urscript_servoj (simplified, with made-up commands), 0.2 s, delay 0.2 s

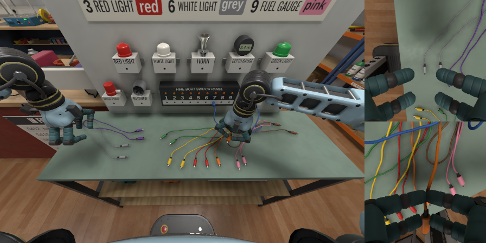R joints 105 56 -99 120 -81 89 5, 406 -187 109, -1 0 -100, -52 -85 0, 0, tips 19 -5 108, 19 8 108, -19 12 108, -19 -11 107. L joints 142 81 -125 123 -75 99 41, 370 326 172, 0 0 -100, 100 1 0, 25, tips 19 20 109, 19 -21 109, -19 -21 109, -19 21 109. Torso joints 644. Base. Head 0 48. Camera 132 0 503, 67 0 -75, 0 -100 0
right: servoj([1.8284, 0.9711, -1.7324, 2.0889, -1.4146, 1.5460, 0.0807])
right: rq_move(255)
right: set_thumb([0.019, -0.005, 0.108])
right: set_index([0.019, 0.008, 0.108])
right: set_middle([-0.019, 0.012, 0.108])
right: set_ring([-0.019, -0.011, 0.107])
left: servoj([2.4777, 1.4095, -2.1834, 2.1488, -1.3029, 1.7343, 0.7243])
left: rq_move(199)
left: set_thumb([0.019, 0.020, 0.109])
left: set_index([0.019, -0.021, 0.109])
left: set_middle([-0.019, -0.021, 0.109])
left: set_ring([-0.019, 0.021, 0.109])
set_torso([0.644])
set_base([0.000, 0.000, 0.0000])
set_head([-0.0010, 0.8383])

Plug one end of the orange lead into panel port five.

right: servoj([1.8740, 0.8133, -1.7628, 1.9370, -1.3622, 1.5084, 1.0290])
right: set_thumb([0.019, 0.003, 0.102])
right: set_index([0.019, -0.004, 0.099])
right: set_middle([-0.019, 0.001, 0.100])
right: set_ring([-0.019, 0.000, 0.099])
left: servoj([2.4783, 1.4112, -2.1832, 2.1496, -1.3028, 1.7349, 0.7241])
left: set_index([0.019, -0.020, 0.109])
left: set_middle([-0.019, -0.020, 0.109])
left: set_ring([-0.019, 0.020, 0.109])
set_head([-0.0025, 0.8374])
